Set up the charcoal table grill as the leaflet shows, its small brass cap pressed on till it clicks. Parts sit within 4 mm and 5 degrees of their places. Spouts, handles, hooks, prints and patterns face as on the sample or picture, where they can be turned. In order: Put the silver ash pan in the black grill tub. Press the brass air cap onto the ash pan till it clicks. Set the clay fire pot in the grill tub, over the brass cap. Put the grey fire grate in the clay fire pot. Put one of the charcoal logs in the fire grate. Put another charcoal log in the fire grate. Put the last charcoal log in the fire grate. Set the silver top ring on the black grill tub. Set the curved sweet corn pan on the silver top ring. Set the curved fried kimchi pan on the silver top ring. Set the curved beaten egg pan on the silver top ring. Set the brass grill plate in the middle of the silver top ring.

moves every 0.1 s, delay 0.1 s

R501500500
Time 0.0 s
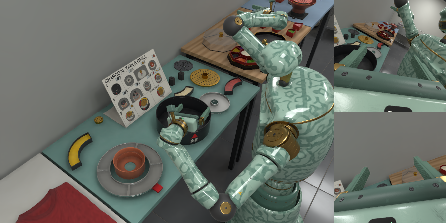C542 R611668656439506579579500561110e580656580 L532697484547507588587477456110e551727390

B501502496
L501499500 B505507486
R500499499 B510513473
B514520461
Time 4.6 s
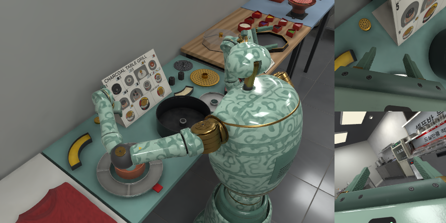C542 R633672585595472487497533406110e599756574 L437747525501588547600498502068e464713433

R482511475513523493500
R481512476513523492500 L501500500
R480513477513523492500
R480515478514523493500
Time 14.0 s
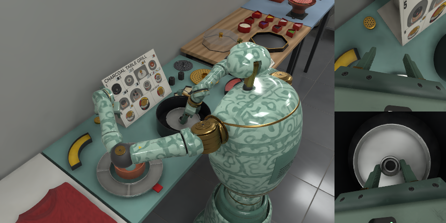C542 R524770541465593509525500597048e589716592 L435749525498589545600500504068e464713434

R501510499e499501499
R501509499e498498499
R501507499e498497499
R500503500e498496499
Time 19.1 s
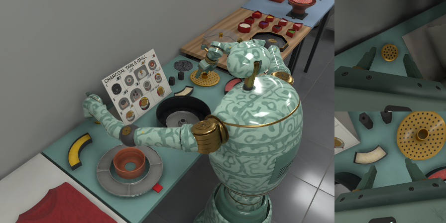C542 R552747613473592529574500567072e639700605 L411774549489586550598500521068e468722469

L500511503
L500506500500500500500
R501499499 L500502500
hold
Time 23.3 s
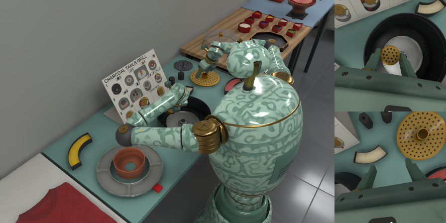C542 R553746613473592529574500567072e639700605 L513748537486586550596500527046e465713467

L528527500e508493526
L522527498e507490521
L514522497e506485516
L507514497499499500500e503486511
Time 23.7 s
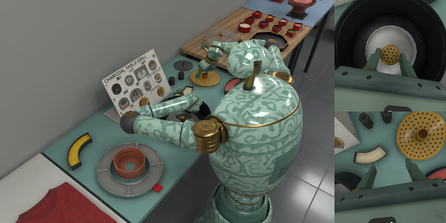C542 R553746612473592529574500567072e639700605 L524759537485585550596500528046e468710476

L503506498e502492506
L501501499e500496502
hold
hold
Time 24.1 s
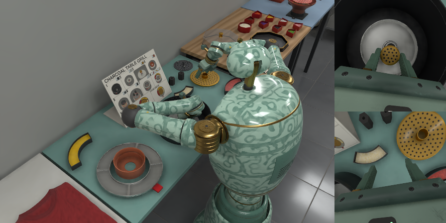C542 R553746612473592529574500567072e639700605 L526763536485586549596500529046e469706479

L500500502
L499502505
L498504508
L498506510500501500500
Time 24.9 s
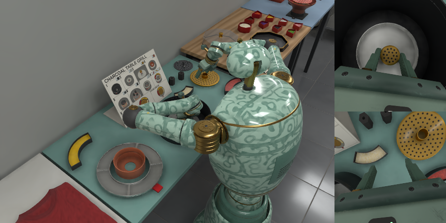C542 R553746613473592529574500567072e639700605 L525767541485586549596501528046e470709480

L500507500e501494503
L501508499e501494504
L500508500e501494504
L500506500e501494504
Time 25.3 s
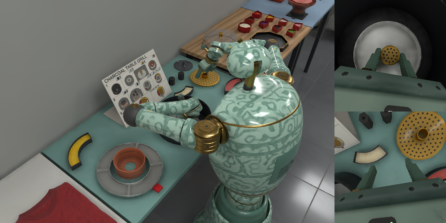C542 R553746612473592529574500567072e639700605 L525771542485585550596500528046e471705482

L499509500e502496504
L499511501e502498504
L499512501e503500505
R499501501 L499513501e502503504
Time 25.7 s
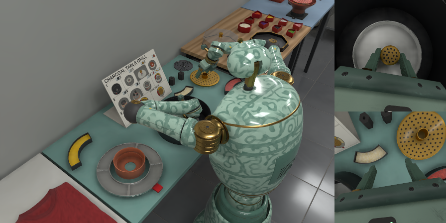C542 R553746612473592529574500567072e639700605 L525771542485585551596500528046e471702483

L499512501498500499500e501505502
hold
hold
hold
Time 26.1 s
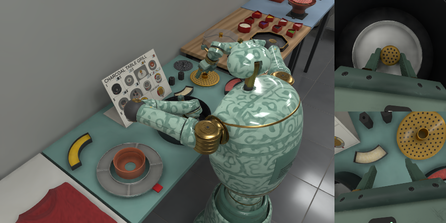C542 R553746612473592529574500567072e639700605 L525771542485585551596500528046e471702484

L500510501
L500508501
L500505500
L500501500
L500499499
L500498499
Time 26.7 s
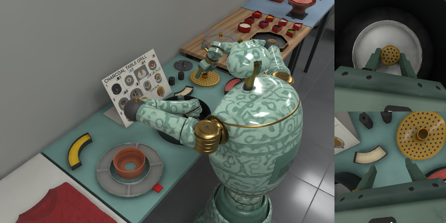C542 R553747613473592529574500567072e639700605 L525771542485585550596500528046e471701484

hold
hold
hold
L500498499500500500520
hold
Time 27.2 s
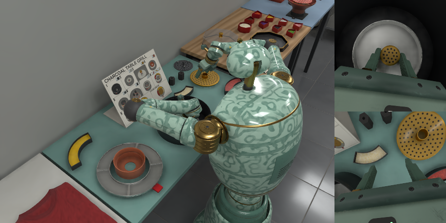C542 R553746613473592529574500567072e639700605 L525771542485586550596500528048e471701484

hold
L501500500
hold
hold
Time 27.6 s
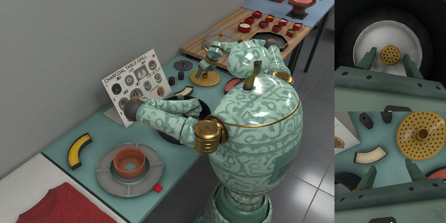C542 R552746612473592529574500567072e639700605 L525771542485586550596500528066e471701484

hold
L500495499
L500490499
L498483498
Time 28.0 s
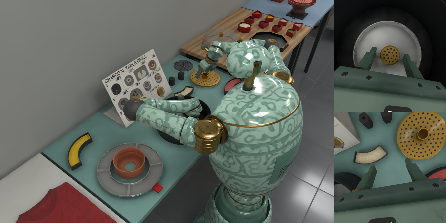C542 R553746612473592529574500567072e639700605 L525769542486586550596500528066e471700483

L494477496500499500500
L484473491499497499500
L474472486498495499500
L467473482498493499500e488479459
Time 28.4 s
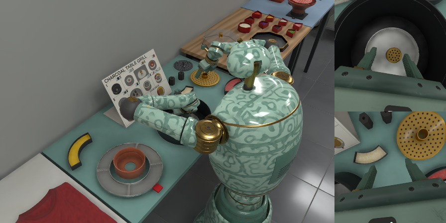C542 R553746613473592529574500567072e639700605 L520759539485586548595500531066e469695478

L462475479498492499500
L459477478497492499500
L458479478497492498500
L457480478497492498500
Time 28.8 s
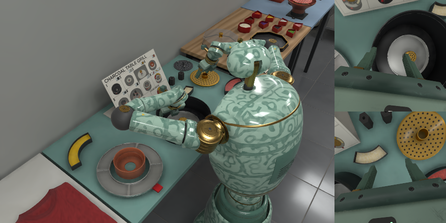C542 R553746612473592529574500567072e639700605 L500747529481588543590498543066e463687451

L456482477497492499500
L456486476498492499500
L455489476498492498500
L455493476497492498500
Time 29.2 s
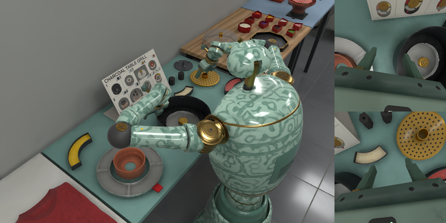C542 R553746612473592529574500567072e639700605 L483741519479590538585498552066e464688435

L455496476497492498500
L456500477498492499500
L457503477498492499500
L458506477498492498500
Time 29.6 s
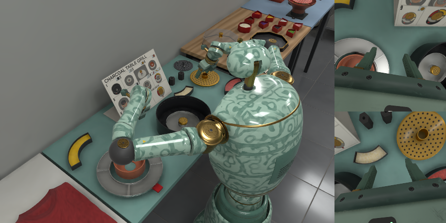C542 R553746612473592529574500567072e639699605 L463740509478592533578497562066e467692420

L459508478498492498500
L460510479498493499500
L461511479499493499500
L463512480499493499500e502502493
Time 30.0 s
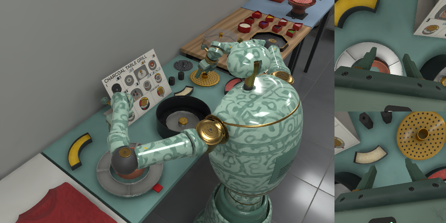C542 R553746612473592529574500567072e639699605 L444744499478594528571496571066e469695413

L464513481499493499500e501500497
L466512483499494499500
L470511484499495498500
L478509487499496499500
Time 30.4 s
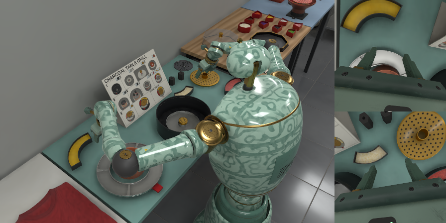C542 R552746612473592529574500567072e639700605 L427750490478595524563495578066e470697411

L487505492499497500500
L494502496
hold
hold
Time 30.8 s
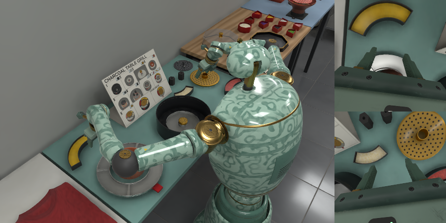C542 R553746612473592529574500567072e639700605 L423752488478595522561495579066e470697412

hold
B500497504
B500487515
B500474529
B501462543
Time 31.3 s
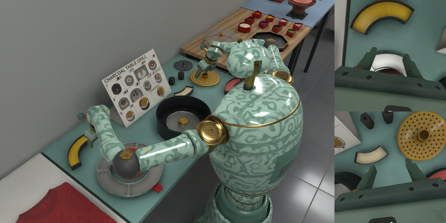C542 R551746613473592529573500568072e638700607 L424752486478595522559495581066e473697411

B501453554
B502448561
B502445564
B502446563
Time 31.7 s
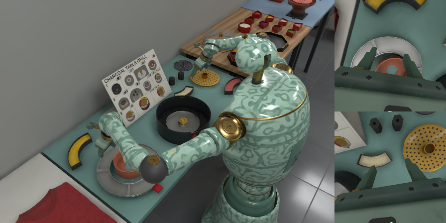C542 R543746617469592524561500579072e630700625 L438752472474595518546495589066e497697405

B502451558
B501459548
B500469536
B500482521
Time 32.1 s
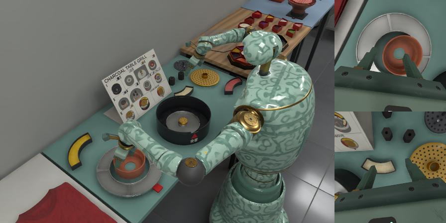C542 R532747621465592518545500589072e615700645 L457752458471595513528496596066e530697403

hold
hold
hold
hold
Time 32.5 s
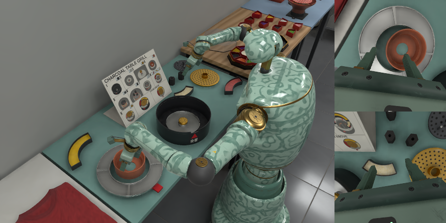C542 R531746621464592517543500590072e614700647 L459752456471595512526495597066e531697404

hold
hold
hold
L501505500500500500472
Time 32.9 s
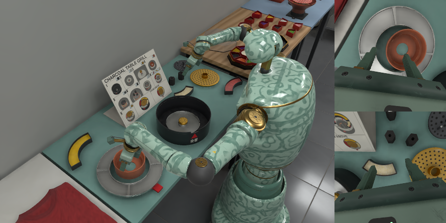C542 R531746621464592517543500590072e614700647 L459752456471595512526495597066e531697404

L502511500
L502513500
L501512499
L501507499
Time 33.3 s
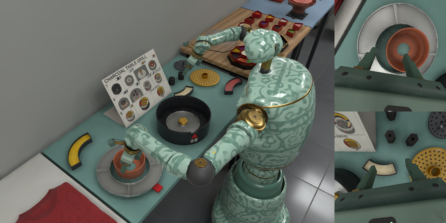C542 R531746621464592517543500590072e614700647 L459757456471595512526496597060e531698404

hold
hold
hold
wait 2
L498504501500499500500
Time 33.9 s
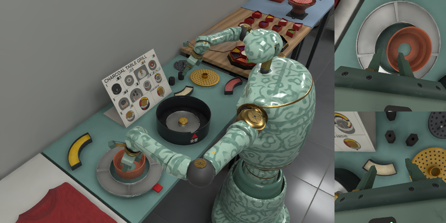C542 R531746621464592517543500590072e614700647 L459758456471595512526495597038e531698403

L495509502
L493515502
L493518501500500501500
L495519501
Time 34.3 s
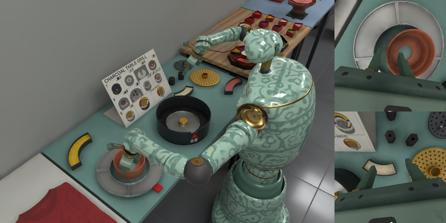C542 R531746621464592517543500590072e614700647 L457763457471595512525496597038e529699405

L498518500
L500517500
L500515500
L500511500
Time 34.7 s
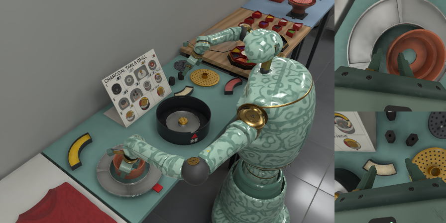C542 R531746621464592517543500590072e614700647 L456772457470595512525496597038e527701407

L501507500
L501503500
hold
hold
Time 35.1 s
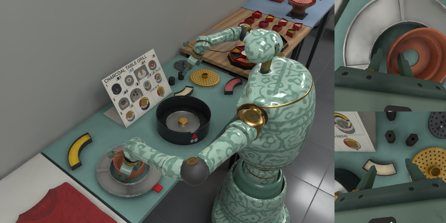C542 R531746621464592517543500590072e614700647 L456774457470595512525496597038e527701407

L500499500500500500462
hold
hold
hold
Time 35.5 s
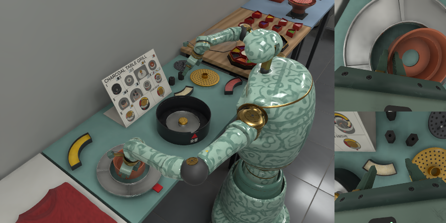C542 R531746621464592517543500590072e614700647 L456774457470595512525496597013e527701408

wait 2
L501495500
L501490500
L501481501
L502474502
L506468507501501500500
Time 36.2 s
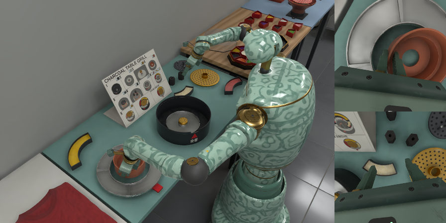C542 R531746621464592517543500590072e614700647 L456769457470595511525497597013e528700407

L511466513501503500500
L517465521501505500500
L523466528501506500500e501489499
L526467532501507500500
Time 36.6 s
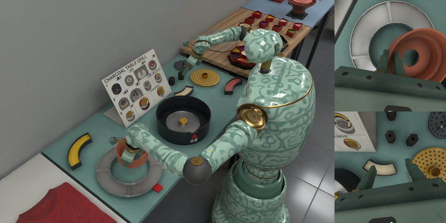C542 R531746621464592517543500590072e614700647 L460757463471595512530497595013e529698406

L528469534501507499500
L529473536501507499500
L529476538502508500500
L531481539501508500500
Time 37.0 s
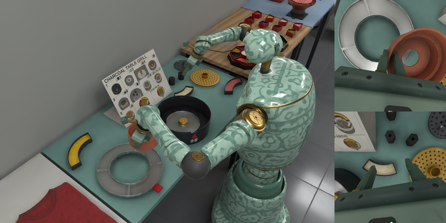C542 R531746621464592517543500590072e614700647 L472744477472595515539497592013e527693408

L532486539501508499500
L532493540501508499500e486489518
L532500539501507499500e486490521
L531506538501507499500e485492524
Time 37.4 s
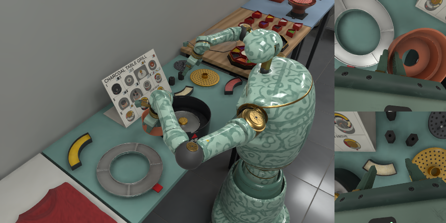C542 R531746621464592517543500590072e614700647 L485739495474595518550497586013e522688415

L530512537501508499500
L528515535502508499500
L527517533502507499500
L526519532501507499500
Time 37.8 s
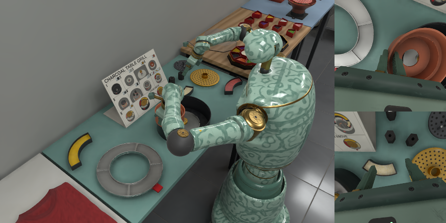C542 R531746621464592517543500590072e614700647 L498744511476595521559497580013e515686427

L525520531501507500500
L523519528501506500500
L521518524502506499500
L516514518502505499500
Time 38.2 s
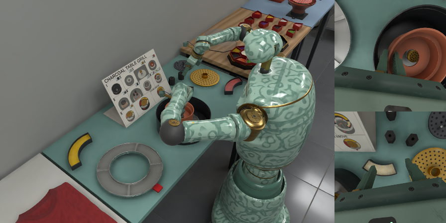C542 R531746621464592517543500590072e614700647 L509753524478595522566498575013e509689441

L510508511501503499500e497503512
L505503505e499500506
hold
L502498500
